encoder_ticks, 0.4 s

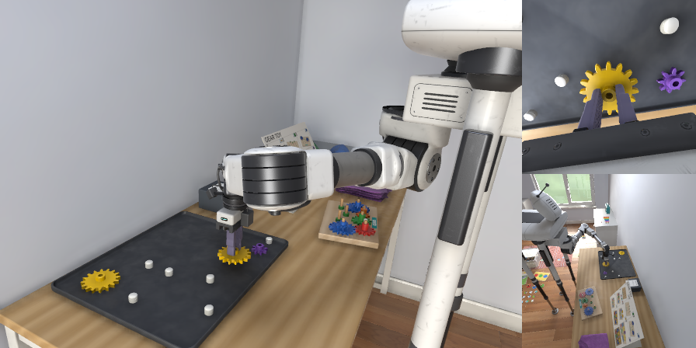R joints -80 96 105 127 94 75 121, 600 120 64, 0 0 -100, 21 -98 0, 21. Torso joints 636. Base. Camera 59 761 553, 56 -77 -32, -80 -60 5
1139,3136,3237,3489,3120,2904,3427,21,636,0,0,2048

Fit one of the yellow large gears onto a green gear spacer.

1137,3147,3217,3495,3098,2915,3427,0,636,0,0,2048
